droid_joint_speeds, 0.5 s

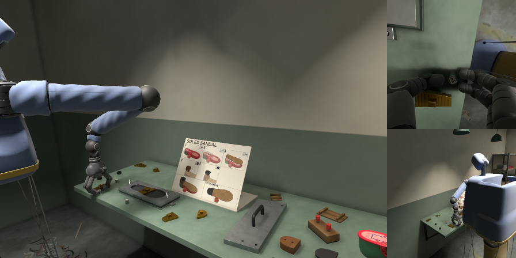R joints 86 16 -117 126 -69 -20 7, 461 0 12, 0 -1 -100, -98 -17 0, 28, tips 0 -26 159, 15 25 160, -15 25 160. Torso joints 799. Base. Camera -33 -1477 620, 62 76 -20, 76 -64 -8

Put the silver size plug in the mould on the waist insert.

[0.00, 0.00, 0.00, 0.00, 0.00, 0.00, 0.00, 0.92, 0.000, 0.008, 0.000, 0.000, -0.015, 0.000, 0.000, -0.015, 0.000, 0.000, 0.000, 0.000, 0.000]
